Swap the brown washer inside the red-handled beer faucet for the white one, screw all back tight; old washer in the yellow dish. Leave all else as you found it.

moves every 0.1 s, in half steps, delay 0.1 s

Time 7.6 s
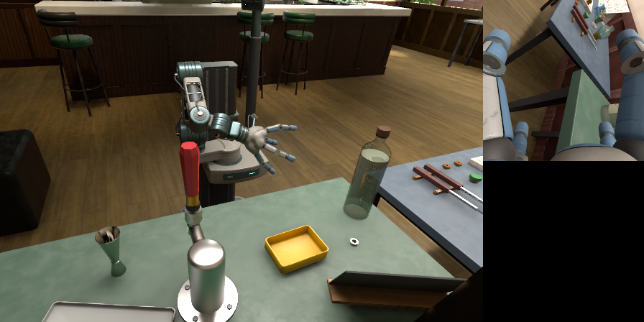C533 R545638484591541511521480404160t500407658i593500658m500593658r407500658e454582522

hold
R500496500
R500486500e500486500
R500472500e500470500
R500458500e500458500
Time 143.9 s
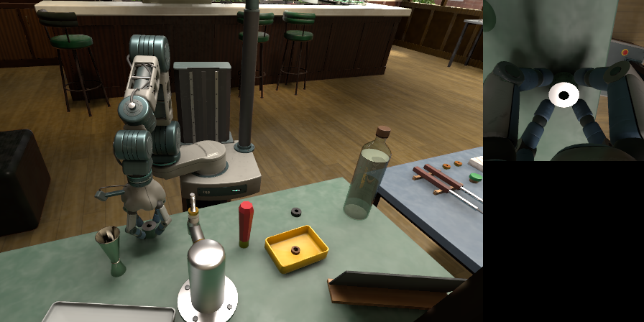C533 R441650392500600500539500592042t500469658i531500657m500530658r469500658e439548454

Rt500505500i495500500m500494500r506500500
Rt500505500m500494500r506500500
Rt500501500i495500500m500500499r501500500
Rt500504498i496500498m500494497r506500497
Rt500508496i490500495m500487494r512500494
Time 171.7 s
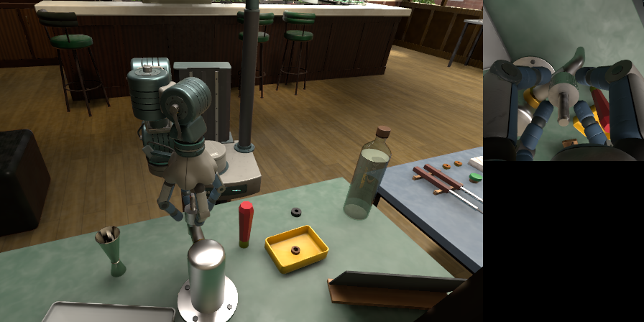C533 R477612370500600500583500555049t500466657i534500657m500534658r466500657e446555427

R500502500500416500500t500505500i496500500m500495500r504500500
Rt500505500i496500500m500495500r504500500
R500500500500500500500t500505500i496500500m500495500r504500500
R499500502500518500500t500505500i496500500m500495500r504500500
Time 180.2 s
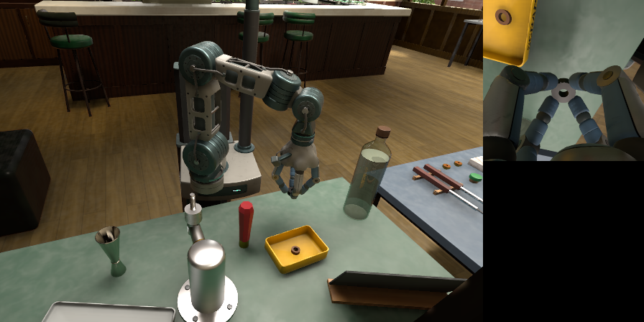C533 R542626412500600500506500600027t500477657i523500657m500523658r477500657e477548437

R427424452501480503500
R422430450502498501500
R423436448500518500500
R431450454499524502500
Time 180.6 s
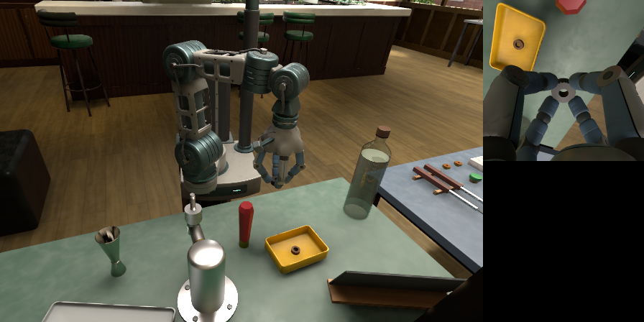C533 R526610402501600500499500600027t500477657i523500657m500523658r477500657e466548440

R441462461501524503500e471498491
R446466463499522502500e471496487
R434464457500526500500e476498496
R420460449500530500500
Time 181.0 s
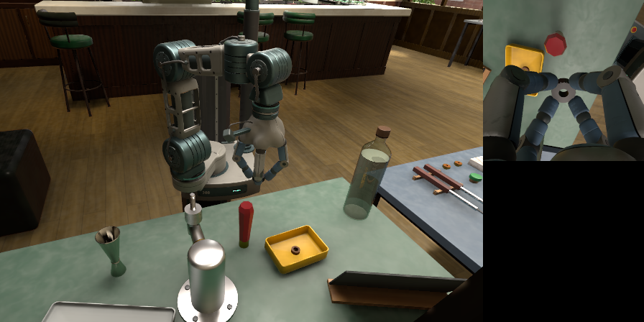C533 R513602393500600500516500599027t500477657i523500657m500523658r477500657e460548440

R414462442500534500500
R409464440499534502500
R411470440499516502500
R416478443499494502500
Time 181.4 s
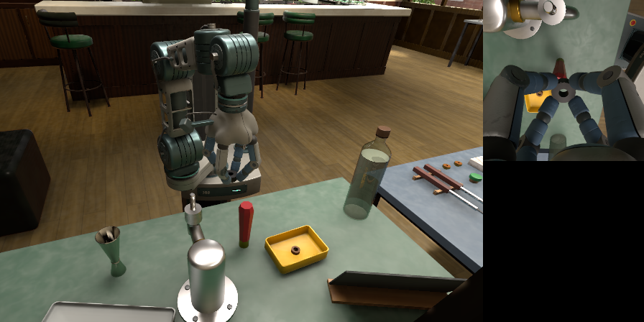C533 R495594382500600500538500593027t500477657i523500657m500523658r477500657e457548440

R425486451499480502500
R435494458499476502500
R451506467500476500500
R465518476500478500500
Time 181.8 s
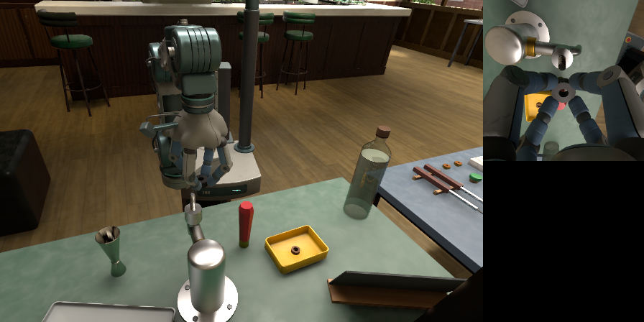C533 R480591372500600500525500597027t500477657i523500657m500523658r477500657e456548436

R482520487499478502500
R495516496497478501500
R500510500498484499500
hold
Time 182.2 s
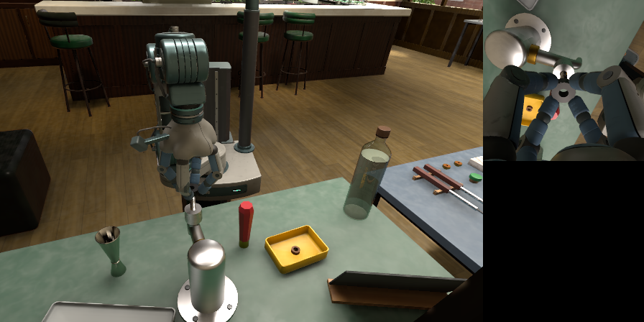C533 R477595369500600500510500600027t500477657i523500657m500523658r477500657e454548435

hold
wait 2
R502500501
R502504501
R502508501
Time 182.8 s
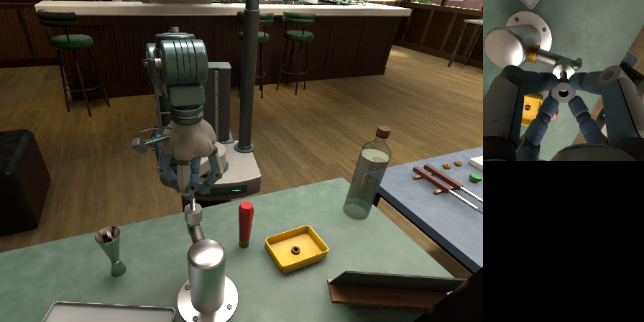C533 R477595370500600500508500600027t500477657i523500657m500523658r477500657e454548436

R500510500t500502500i495500498r504500498
R500510500
R500512500
R500512500
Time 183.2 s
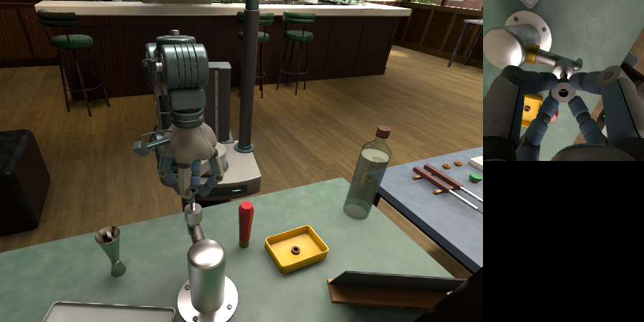C533 R477597370500600500508500600028t500476657i523500657m500523657r477500657e454548436

R500512500
R500512500m501496499
R500512500
R500510500
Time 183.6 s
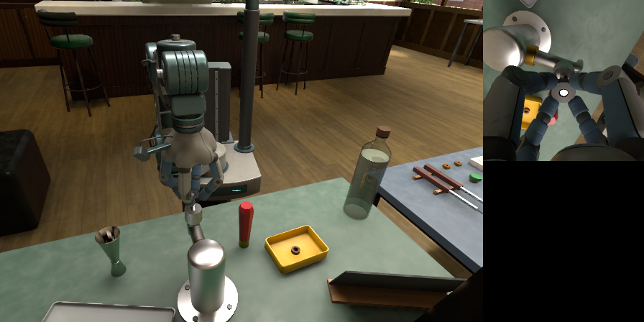C533 R477600370500600500508500600028t500476658i523500657m500523658r477500657e453548436

R500510500
R500512500
R500512500
R500512500e490502493
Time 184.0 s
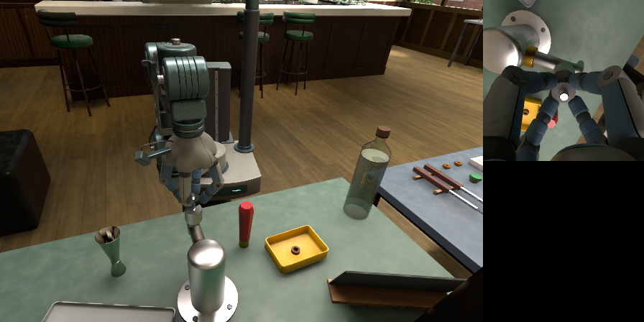C533 R477602370500600500508500600028t500476658i523500657m500523658r477500657e453548437

R500512500e484504486
R498510499e481508483
R500510500e483508484
hold
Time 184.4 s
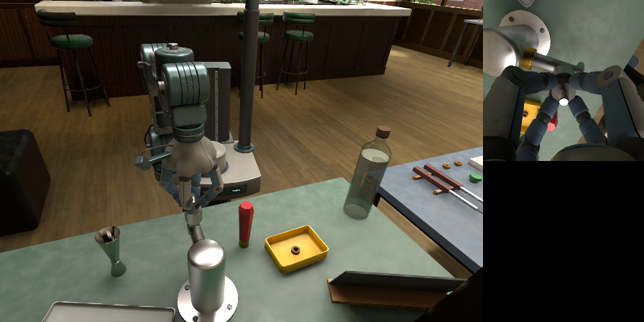C533 R477604370500600500508500600027t500477658i523500657m500523658r478500657e450549435

R501500498e502500505
R500500500e503500508
hold
hold
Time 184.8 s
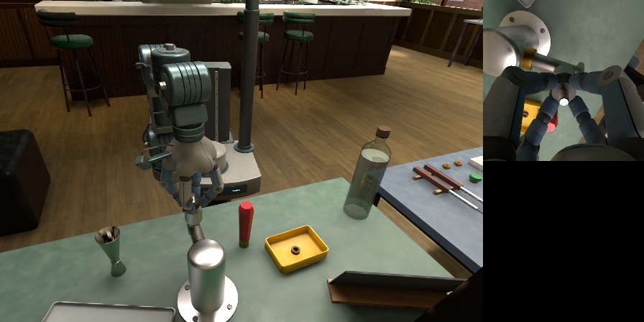C533 R477604370500600500508500600027t500477658i523500657m500523658r478500657e449549435

Rm501495498r503500499
hold
R500500500500510500500
R502500501500550500500
R503502499500590500500e498504495
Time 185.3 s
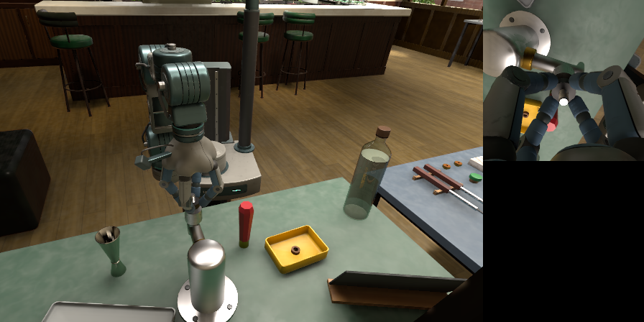C533 R477604370500600500511500599027t500477658i523500657m500523658r478500657e449549435

R501502498500610500500
R500502500500614500500e500506496
R501502498502616501500
R501500498502614501500
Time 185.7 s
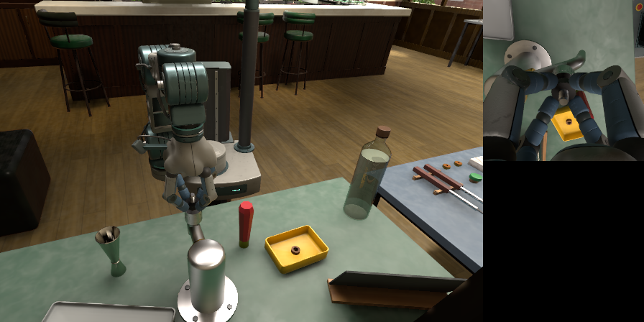C533 R477604370500600500574500567027t500476658i523500657m500523658r478500657e449550435

R501502498500614500500e502498501
R501502498500614500500
R500500500500614500500
R501502498502614501500e506496501
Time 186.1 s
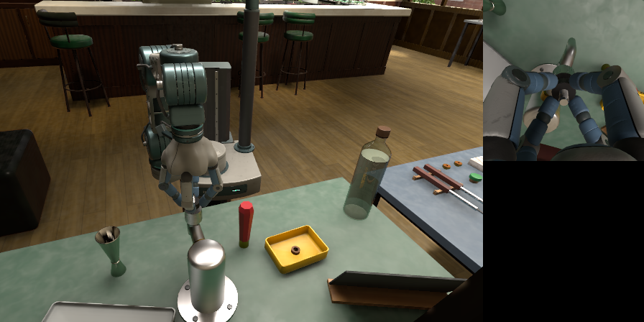C533 R477604369501600500600499491027t500477658i523500657m500523658r478500657e450550435

R501502498500612500500
R501502498500612500500
R501500498500614500500t500503498m501496498r502499499
R500502500500614500500
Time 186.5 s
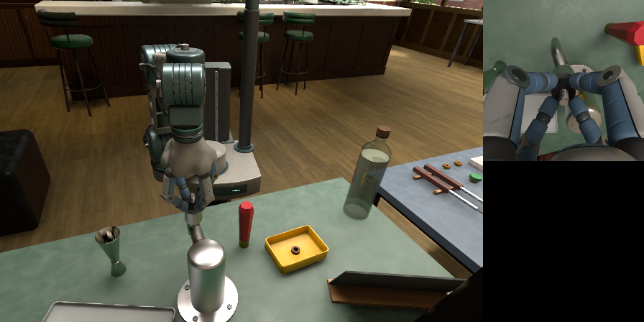C533 R477604369501600500561500421027t500476658i523500657m500523658r478500657e452549435

R500502500500614500500
R498502499500612500500
R498502499500612500500
R500502500500614500500
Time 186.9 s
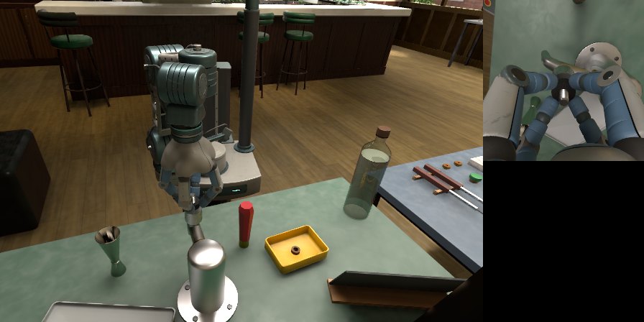C533 R477605370501600500482500402027t500477657i523500657m500523657r477500657e455549433

R500502500502614501500
R500502500502614501500
R500502500502614501500
R500502500499612502500e515498496
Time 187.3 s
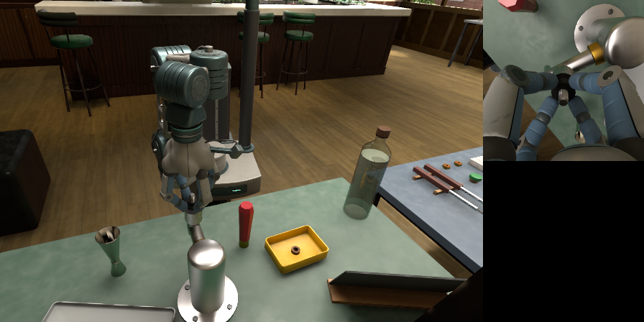C533 R477605370501600500415501447027t500476657i523500657m500523657r477500657e460549431

R502502501499612502500e506498501
R501502503500614500500e500500500
R500502500500614500500e503500499
R500500500500614500500t500502500i496500499m501497499r502500500e504498502
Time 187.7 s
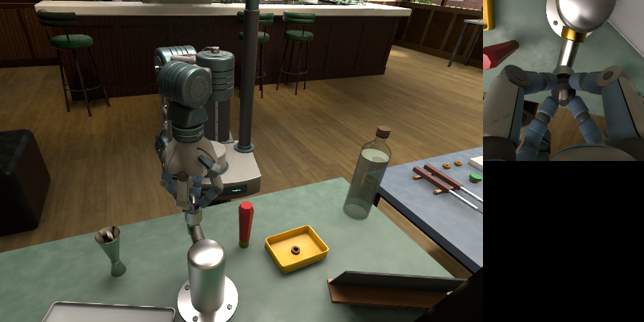C533 R477605370500600499403500526027t500477657i523500657m500523657r477500657e462549430

R502500501500614500500t500501500i499500500m500499500r501500500e501498503
R502502501500602500500t500499500i501500500m500501500r499500500e502500501
R500502500500562500500t500496500i503500500m500504500r496500500
R500502500500524500500t500495500i505500500m500505500r494500500
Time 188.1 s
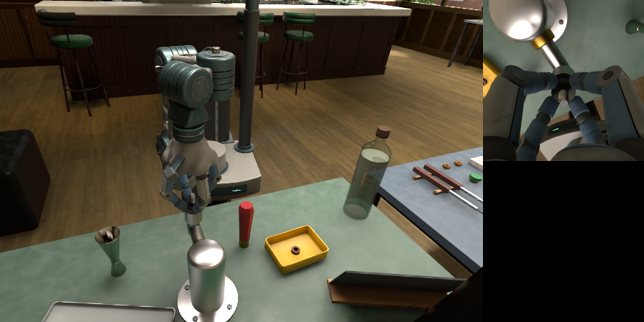C533 R477605370500600499451501587028t500476657i524500658m500523658r477500657e462549430

R500500500t500496500
Ri504500500m500504500r497500500
Rt500499500
R500500500502470501500t500499500r499500500
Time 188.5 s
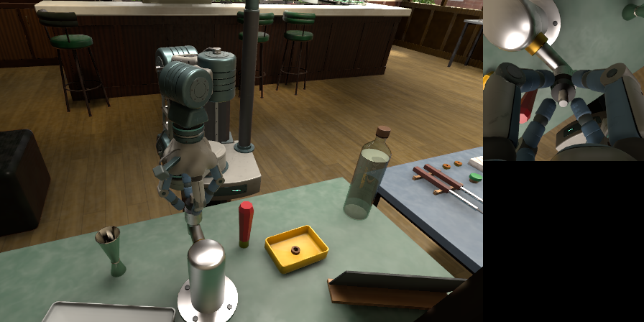C533 R477605370500600499461501592038t500471657i528500658m500528658r472500657e463549430

R500500500502426501500m500501500
R500500500500396500500e470500513
R500498500501386498500
R497498501501384498500
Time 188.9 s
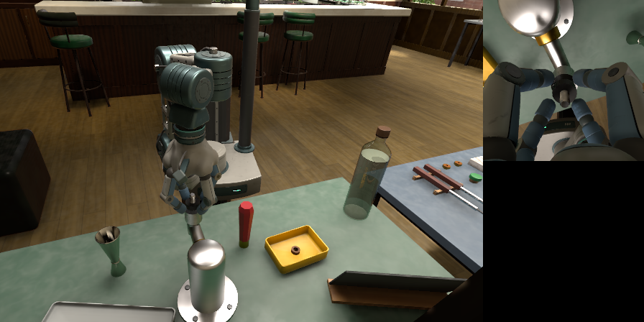C533 R477605370499600500425499566040t500470657i530500657m500530658r471500657e460549432

R503498499498384499500r499500501
R502498501498386499500
R497496501501386498500
R499496497501386498500
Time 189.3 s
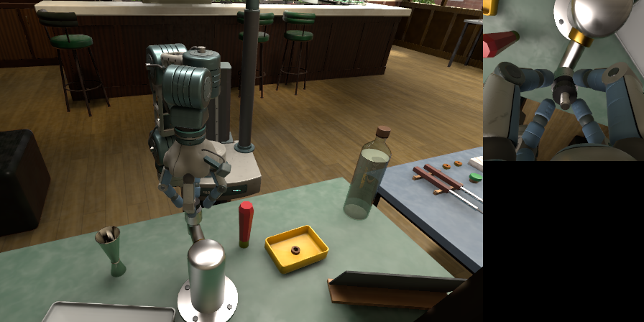C533 R477606370499600499401499488041t500470657i530500658m500530658r470500658e455549434

R501496498501386498500
R500494500501386498500
R500496500501386498500e481510498
R501496498500386500500
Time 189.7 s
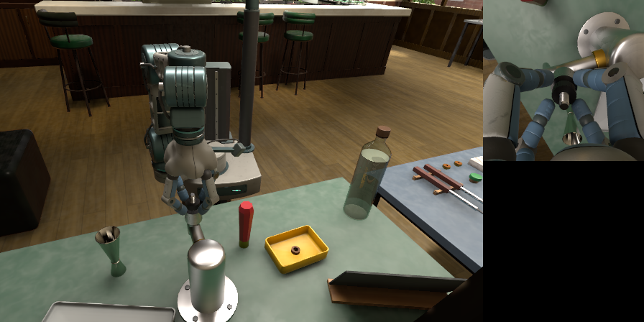C533 R477606370500600500442500418041t500470657i530500658m500530658r470500658e451549436

R498496499500386500500e486514496
R499496497500386500500
R501500498500386500500
R502502501501386498500
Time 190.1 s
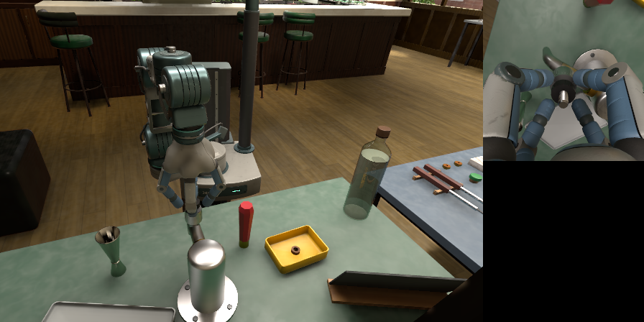C533 R477605370500600500521500402041t500470657i530500658m500530658r470500658e448551435

R502502501501386498500
R502502501501386498500e497506497
R500500500503386499500e495524496
R499500506501384498500
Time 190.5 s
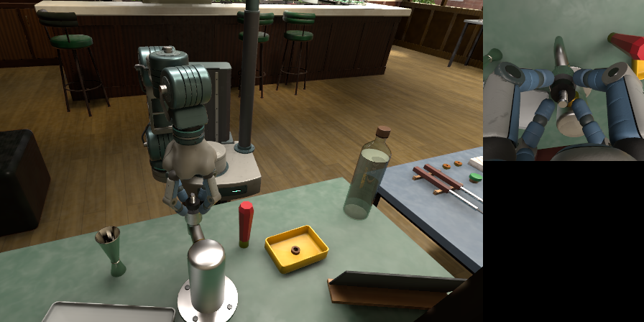C533 R477606369500600500586500449041t500470657i530500658m500530658r470500658e448551435

R502502501500384500500
R502502496500384500500e496504498
R498500499500384500500
R499500502500386500500
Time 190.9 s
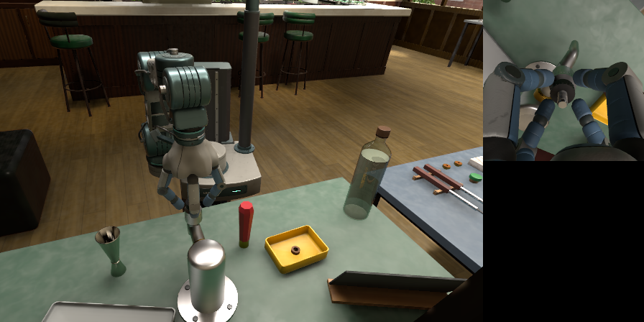C533 R477606369500600501595500530041t500470657i530500658m500530658r470500658e448553434

R500500500500386500500
R500500500500386500500e497498501
R500500500500386500500i499500500m500498500r502500500
R499500502500384500500t500504501i495500500m500494500r506500500
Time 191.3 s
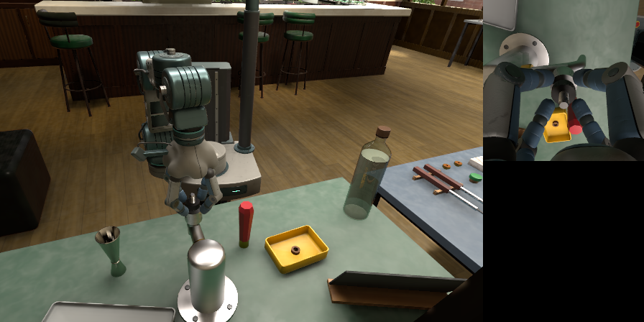C533 R477606370499600500542500591041t500470657i530500658m500530658r470500658e448553434

R501502498500386500500e498496505
R503500499501418498500t500505500i495500500m500494500r506500500
Rt500506500i495500500m500494500r506500500
R500498500500524500500t500506500i495500500m500494500r506500500
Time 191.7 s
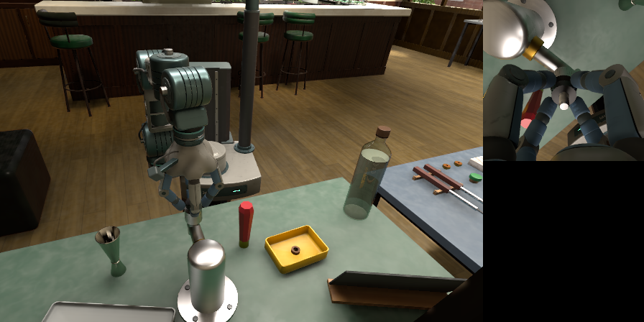C533 R477606370499600500469500595031t500474658i525500658m500524658r475500658e448552434

R500500500500574500500t500503500i500500499m500499500r506500500e498508499
R500500500500604500500t500504498i494500497m500493497r507500497
R500502500500612500500t500509495i485500493m500485493r514500493e499506497
R500502500500612500500t500515492i478500489m500478488r522500487
